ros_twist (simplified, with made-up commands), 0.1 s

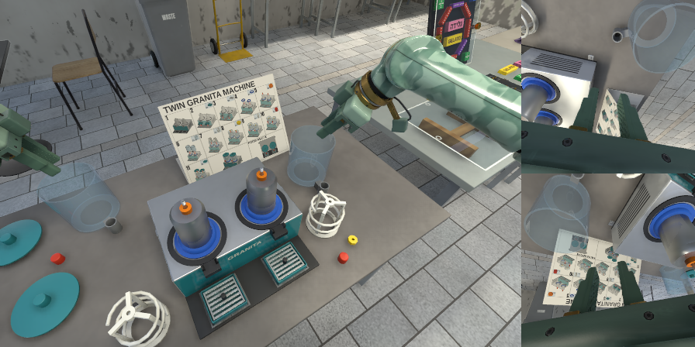R 609 -151 297, 27 45 -85, -91 41 -7, 27. L 494 424 297, 16 -26 -95, 87 50 1, 27. Base. Head 0 49. Camera 153 0 656, 66 0 -75, 0 -100 0

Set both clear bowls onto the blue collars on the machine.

right_twist: {linear: {x: 0.079, y: -0.048, z: -0.146}, angular: {x: 0.27, y: -0.04, z: -0.50}}
right_gripper: {position: 0.027}
left_twist: {linear: {x: 0.000, y: 0.161, z: -0.111}, angular: {x: -0.11, y: 0.06, z: 0.50}}
left_gripper: {position: 0.027}
cmd_vel: {linear: {x: 0.000, y: 0.000}, angular: {z: 0.00}}
head: {pan: 0.00, tilt: 0.00}
